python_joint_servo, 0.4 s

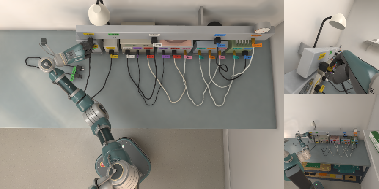R joints 52 9 -7 59 -71 -109 91, 622 -417 1081, 2 -67 -74, -42 -68 60, 11, tips 15 28 124, 15 65 125, 6 44 74, -10 40 66, -22 39 59. Torso joints 761. Base. Camera 163 -352 2125, 10 -9 -99, -67 -74 0
arm.servo_j([0.908, 0.151, -0.128, 1.025, -1.234, -1.905, 1.582])
arm.gripper.move(0.011)
arm.move_thumb(0.015, 0.028, 0.124)
arm.move_index(0.015, 0.065, 0.125)
arm.move_middle(0.006, 0.044, 0.074)
arm.move_ring(-0.010, 0.040, 0.066)
arm.move_little(-0.022, 0.039, 0.059)
torso.move(0.761)
base.move(0.000, 0.000, 0.000)

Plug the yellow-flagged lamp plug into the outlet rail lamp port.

arm.servo_j([0.908, 0.151, -0.128, 1.025, -1.234, -1.905, 1.584])
arm.gripper.move(0.006)
arm.move_thumb(0.015, 0.031, 0.124)
arm.move_index(0.015, 0.061, 0.125)
arm.move_middle(0.006, 0.044, 0.075)
arm.move_little(-0.021, 0.039, 0.059)
